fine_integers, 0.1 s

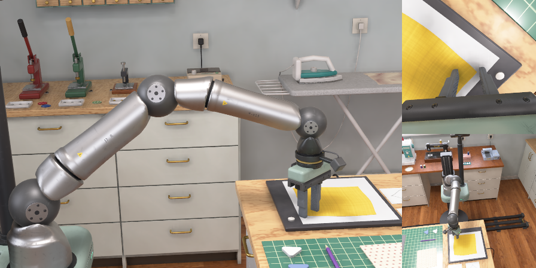R 695 29 925, 2 2 -100, -76 -65 -3, 38. Base. Camera 373 -1301 1554, 4 95 -30, 100 -5 -3
69457,2879,92474,-28252,13105,-163,3773,0,0,0

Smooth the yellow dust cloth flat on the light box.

69400,2910,92314,-28254,13108,-147,3782,2,-19,1
